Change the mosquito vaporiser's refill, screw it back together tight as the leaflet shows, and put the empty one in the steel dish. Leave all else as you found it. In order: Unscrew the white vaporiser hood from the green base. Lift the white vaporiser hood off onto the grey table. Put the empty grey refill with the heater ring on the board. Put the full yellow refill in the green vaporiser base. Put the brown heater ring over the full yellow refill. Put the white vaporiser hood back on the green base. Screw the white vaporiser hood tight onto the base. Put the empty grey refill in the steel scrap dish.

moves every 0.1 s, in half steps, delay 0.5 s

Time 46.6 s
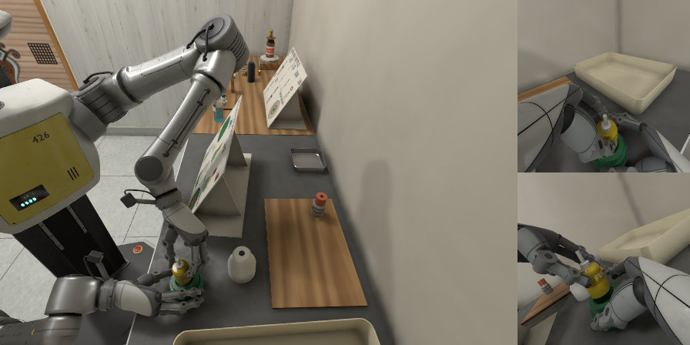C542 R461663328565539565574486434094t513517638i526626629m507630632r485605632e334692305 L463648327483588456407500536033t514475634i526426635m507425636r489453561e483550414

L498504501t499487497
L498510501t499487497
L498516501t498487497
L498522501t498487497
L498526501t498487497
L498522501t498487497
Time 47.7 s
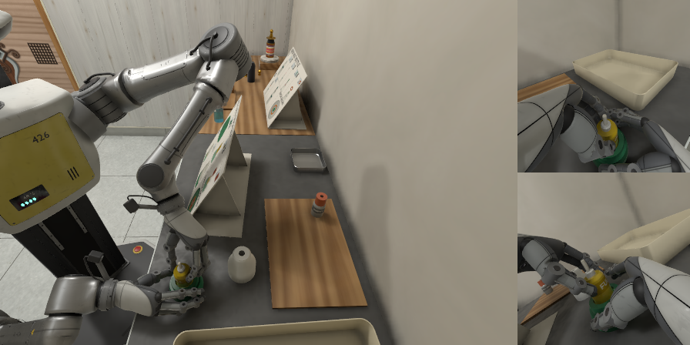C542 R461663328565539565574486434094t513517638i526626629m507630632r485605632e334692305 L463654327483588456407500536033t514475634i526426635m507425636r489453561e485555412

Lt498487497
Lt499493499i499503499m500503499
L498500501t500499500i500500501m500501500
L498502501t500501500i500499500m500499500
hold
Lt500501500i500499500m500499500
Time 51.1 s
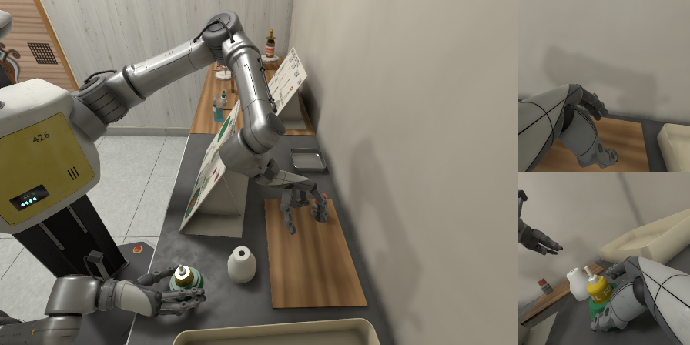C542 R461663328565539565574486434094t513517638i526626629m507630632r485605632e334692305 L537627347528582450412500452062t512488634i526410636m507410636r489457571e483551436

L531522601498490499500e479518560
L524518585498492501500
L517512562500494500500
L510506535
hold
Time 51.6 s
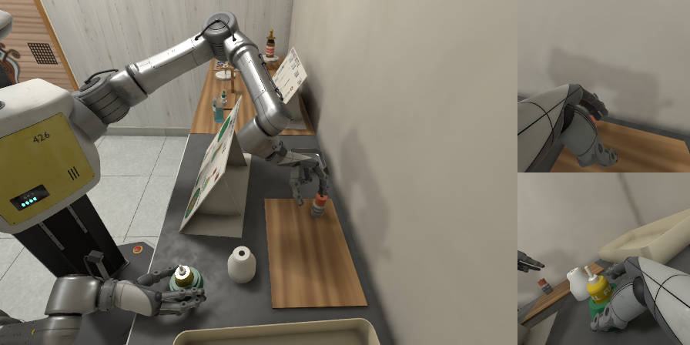C542 R461663328565539565574486434094t513517638i526626629m507630632r485605632e334692305 L547634378533582452417500444062t512488634i526410636m507410636r489457571e477556460

hold
L498498499
hold
L499504496t501497500i500503500m500504500
L505512488t501495500i500505500m500505500
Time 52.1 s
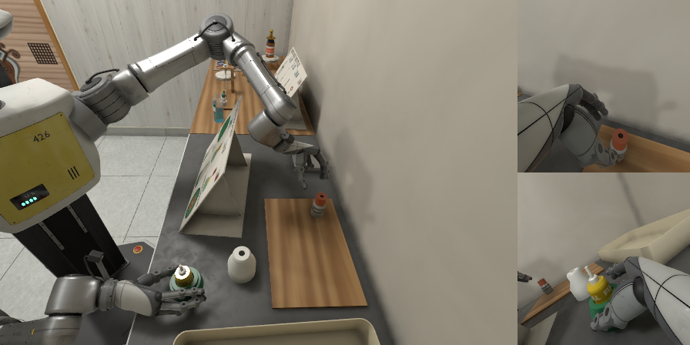C542 R461663328565539565574486434094t513518638i526626629m507630632r485605632e334692305 L552638395535581453420500440062t512488634i526410636m507410636r489457571e474559468

L513528480m500506500
L519544470t500500499i499500500m500501500
L519546470t500496499i499502499m500503499r500500499
L514536475t500499500i500502500m500501500r501500500
L508520485i500501500m500502500
L502508493t500494500i500503500m500503499r500500499
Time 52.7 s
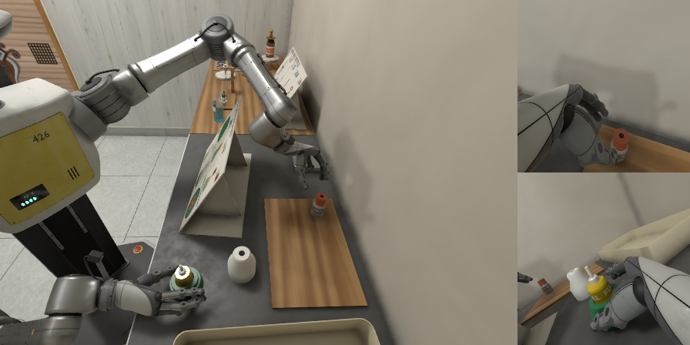C542 R461663328565539565574486434094t513518638i526626629m507630632r485605632e334692305 L554640394535581453420500440055t513485634i526414636m507414636r489457571e476560466

Lt500499500i500501500m500499500r499500500
hold
Lm500498500r500500501
hold
hold
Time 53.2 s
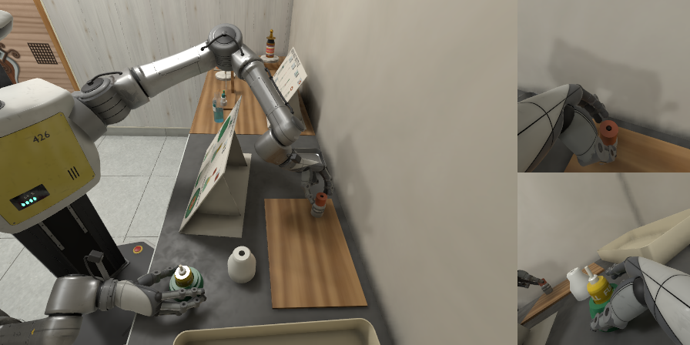C542 R461663328565539565574486434094t513518638i526626629m507630632r485605632e334692305 L558650388535581453420500440050t513483634i525416635m507418636r490457571e481564458

L496496499
hold
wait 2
L499500498t501497500i500504500m500503500
L501502498t501493500i500507500m500506500
Lt502490500i500510500m500509500
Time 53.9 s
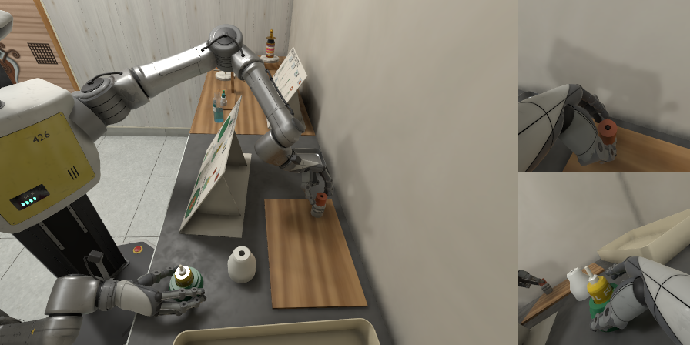C542 R461663328565539565574486434094t513518638i526626629m507630632r485605632e334692305 L558650388535581453420500440049t513482634i525417635m507417635r489457571e481564458

Lt502490500i500505500m500510500
Lt500497500i500505500m500504500
Lt500503500i500501500m500504500
L498498499t500498499i500503499m500501499
L498496499t501491498i500504499m500502499r500500497
L498488499500508500500t501487498i499505499m500502499e496492501
L498476501500516500500t501489498m500503499r500500497
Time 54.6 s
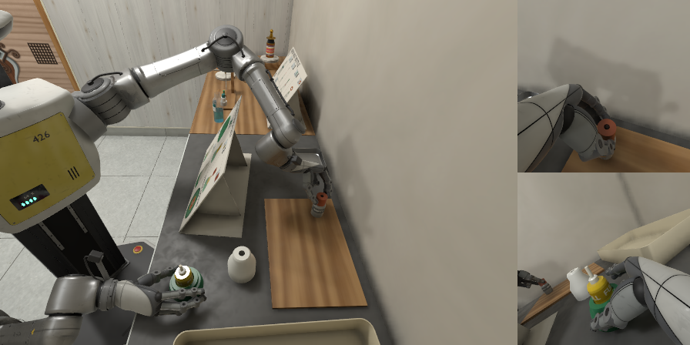C542 R461663328565539565574486434094t513518638i526626629m507630632r485605632e334692305 L558650388535581453420500440030t515472634i525426636m507427635r489457571e482564458

L498458501500530500500t501490498i499507499m500505499r500500497
L493446496502540501500t501490498i499508498r500500497
L477440484502542499500t501490498r500500497
L460442468500538500500t501490497i499507498r500499497
L438448451500532500500t501489498r500499497
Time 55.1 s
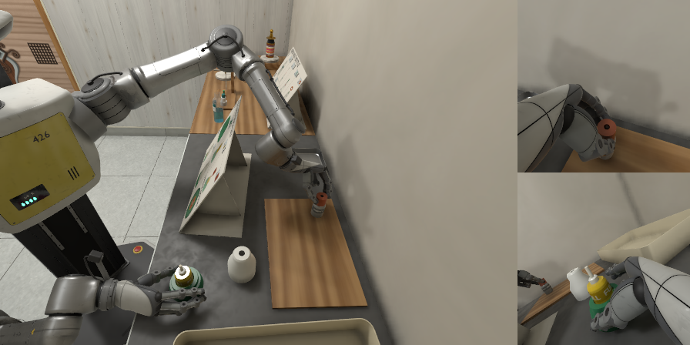C542 R461663328565539565574486434094t513518638i526626629m507630632r485605632e334692305 L558649387534581452418500443028t515471634i526427636m507427635r489457569e480562459

L422456439500524500500t501489498r500499497e488478503
L415458433500520500500t501489498r500499498e494478493
L412458431500520500500t501489498r500499498e495476489
L412458431501520502500t501489497r500499499
L412460431501520502500t501489497r500499499
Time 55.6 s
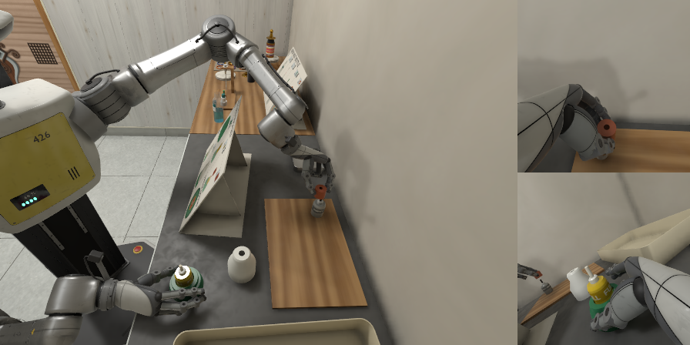C542 R461663328565539565574486434094t513518638i526626629m507630632r485605632e334692305 L552636383517582445404500471028t515472634i525428635m507428635r489456564e474558468

L414462431501520502500t501489497
L415460433501520502500t501489498e503474472
L415460433500520500500t501489498i500506499e502472468
L414458431500520500500t501489498e502472464
L414460431501520502500t501489497e503472460
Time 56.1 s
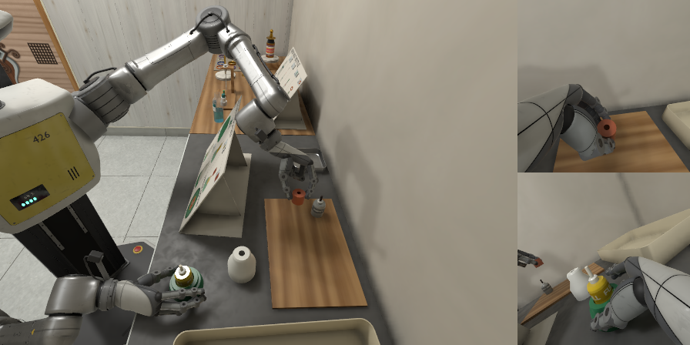C542 R461663328565539565574486434094t513518638i526626629m507630632r485605632e334692305 L530626366507582444401501489027t515472634i525428635m507428635r489454561e472552466

L415460433501520502500t501489497e502470456
L413460433500520500500t501489497e502470454
L415462435500520500500t501489497e501470452
L416472438500518500500t501489497
L419490448500518500500t501489498
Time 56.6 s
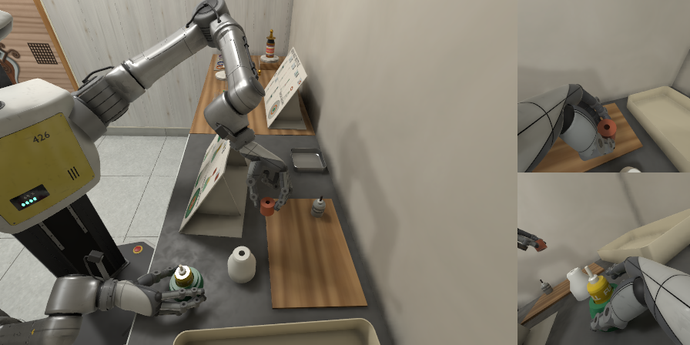C542 R461663328565539565574486434094t513518638i526626629m507630632r485605632e334692305 L508616348497583444400501506027t515472634i526428636m507428635r489454560e473545457

L425524463501514502500t501489498i498506498
L432558480501512502500
L435582491500510500500e525520449
L439590496500510500500e529530446
L441590498500510500500e532540445
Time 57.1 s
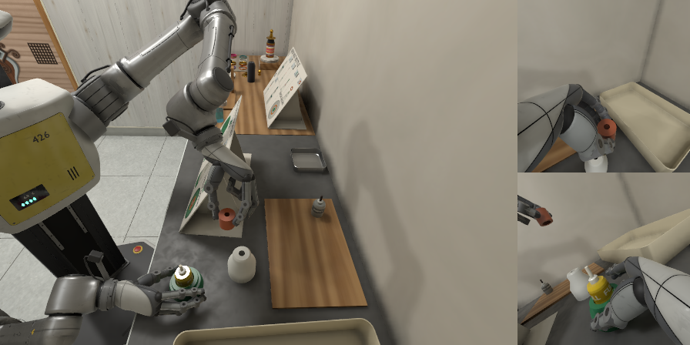C542 R461663328565539565574486434094t513518638i526626629m507630632r485605632e334692305 L487607331488583445403501522027t515472634i526428636m507428635r489454560e473538445

L450584500500508500500e531546448
L465564500e526540459
L477542500500502500500e517530472
L488518501
Lt501489497
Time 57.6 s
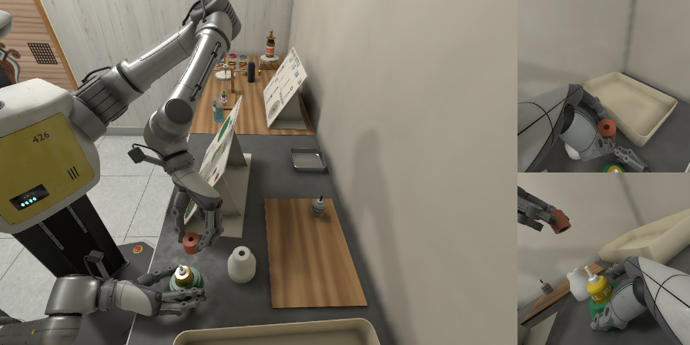C542 R461663328565539565574486434094t513518638i526626629m507630632r485605632e334692305 L470625327482583447405500532027t515472634i525428635m507428635r489454560e480543432

Lt501489497
Lt501489498
Lt501489498
Lt501489498
L498500501t501489497
